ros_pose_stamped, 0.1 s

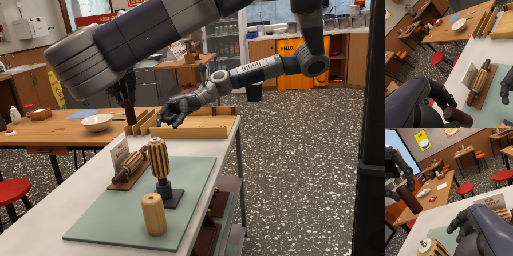R 474 -63 246, 2 88 -47, 100 -2 0, 26, tips 15 18 124, 15 74 125, 6 43 74, -10 40 65, -21 39 59. L 536 29 344, 1 0 -100, -92 40 -1, 18, tips 15 -29 124, 25 -63 126, 6 -62 125, -10 -43 56, -22 -42 50. Base. Camera -44 722 581, 45 -82 -36, -89 -44 -12
right_pose: {position: {x: 0.4736, y: -0.0633, z: 0.2459}, orientation: {x: -0.610, y: -0.601, z: -0.369, w: 0.361}}
right_gripper: {position: 0.0257}
right_thumb: {thumb_x: 0.0154, thumb_y: 0.0178, thumb_z: 0.1241}
right_index: {index_x: 0.0153, index_y: 0.0739, index_z: 0.1250}
right_middle: {middle_x: 0.0059, middle_y: 0.0431, middle_z: 0.0740}
right_ring: {ring_x: -0.0096, ring_y: 0.0403, ring_z: 0.0653}
right_little: {little_x: -0.0209, little_y: 0.0389, little_z: 0.0592}
left_pose: {position: {x: 0.5355, y: 0.0295, z: 0.3443}, orientation: {x: -0.549, y: 0.836, z: -0.001, w: 0.003}}
left_gripper: {position: 0.0181}
left_thumb: {thumb_x: 0.0151, thumb_y: -0.0294, thumb_z: 0.1245}
left_index: {index_x: 0.0245, index_y: -0.0628, index_z: 0.1259}
left_middle: {middle_x: 0.0060, middle_y: -0.0622, middle_z: 0.1255}
left_ring: {ring_x: -0.0100, ring_y: -0.0432, ring_z: 0.0556}
left_little: {little_x: -0.0220, little_y: -0.0421, little_z: 0.0504}
base: {forward: 0.0000, left: 0.0000, turn_left: 0.000}

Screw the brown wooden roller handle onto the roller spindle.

right_pose: {position: {x: 0.4744, y: -0.0572, z: 0.1924}, orientation: {x: -0.609, y: -0.586, z: -0.388, w: 0.368}}
right_gripper: {position: 0.0275}
right_thumb: {thumb_x: 0.0144, thumb_y: 0.0170, thumb_z: 0.1244}
right_index: {index_x: 0.0154, index_y: 0.0763, index_z: 0.1255}
right_middle: {middle_x: 0.0059, middle_y: 0.0429, middle_z: 0.0741}
right_ring: {ring_x: -0.0096, ring_y: 0.0404, ring_z: 0.0661}
right_little: {little_x: -0.0214, little_y: 0.0389, little_z: 0.0591}
left_pose: {position: {x: 0.5235, y: 0.0251, z: 0.3405}, orientation: {x: -0.615, y: 0.788, z: 0.000, w: 0.003}}
left_gripper: {position: 0.0035}
left_thumb: {thumb_x: 0.0170, thumb_y: -0.0467, thumb_z: 0.1194}
left_index: {index_x: 0.0224, index_y: -0.0521, index_z: 0.1227}
left_middle: {middle_x: 0.0058, middle_y: -0.0551, middle_z: 0.1228}
left_ring: {ring_x: -0.0102, ring_y: -0.0434, ring_z: 0.0555}
left_little: {little_x: -0.0213, little_y: -0.0412, little_z: 0.0509}
